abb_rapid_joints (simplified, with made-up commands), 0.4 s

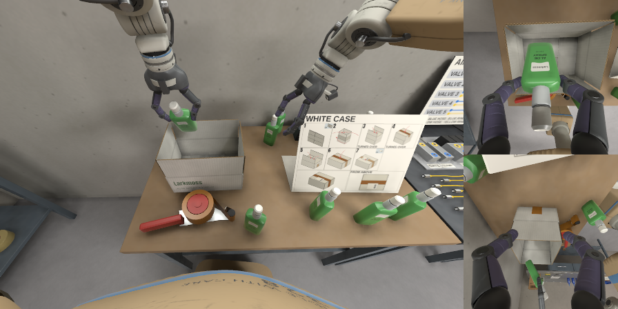R joints 123 9 -136 61 -39 62 -24, 506 -126 271, -5 41 -91, -99 -12 0, 78, tips 0 -47 146, 0 47 147. L joints 139 8 -130 85 -62 40 -100, 465 179 302, 17 2 -99, 13 -99 0, 54, tips 0 35 146, 0 -35 146. Torso joints 556. Base. Head 4 48. Camera 97 5 563, 66 5 -75, 7 -100 0
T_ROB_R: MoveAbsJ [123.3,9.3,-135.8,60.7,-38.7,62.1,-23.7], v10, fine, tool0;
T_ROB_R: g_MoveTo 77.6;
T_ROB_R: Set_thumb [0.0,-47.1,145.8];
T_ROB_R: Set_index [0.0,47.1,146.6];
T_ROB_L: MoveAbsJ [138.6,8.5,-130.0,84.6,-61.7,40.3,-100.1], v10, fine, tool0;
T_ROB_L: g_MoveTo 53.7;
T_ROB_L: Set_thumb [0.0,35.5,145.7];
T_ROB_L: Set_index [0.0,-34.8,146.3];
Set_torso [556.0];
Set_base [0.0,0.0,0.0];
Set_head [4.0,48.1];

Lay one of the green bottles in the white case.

T_ROB_R: MoveAbsJ [123.4,9.3,-135.7,60.9,-38.7,62.0,-23.7], v10, fine, tool0;
T_ROB_R: g_MoveTo 77.9;
T_ROB_R: Set_thumb [0.0,-47.3,145.8];
T_ROB_R: Set_index [0.0,46.9,146.0];
T_ROB_L: MoveAbsJ [125.9,12.9,-127.4,89.3,-60.0,24.6,-98.2], v300, fine, tool0;
T_ROB_L: g_MoveTo 39.0;
T_ROB_L: Set_thumb [0.0,18.5,142.7];
T_ROB_L: Set_index [0.0,-9.9,140.3];
